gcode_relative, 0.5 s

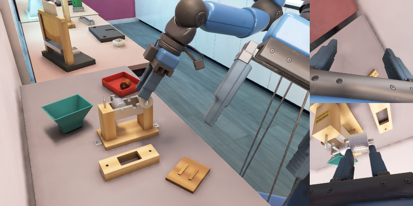R 517 -72 173, 54 2 -84, 5 100 5, 33. L 473 339 321, 56 18 -81, 75 -53 40, 94. Base. Camera 631 536 504, -20 -84 -51, -97 24 -1

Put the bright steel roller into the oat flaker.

T1 G91 G1 X23.7 Y-50.2 Z5.0 A-2.8 B-5.2 C14.0 S0.0
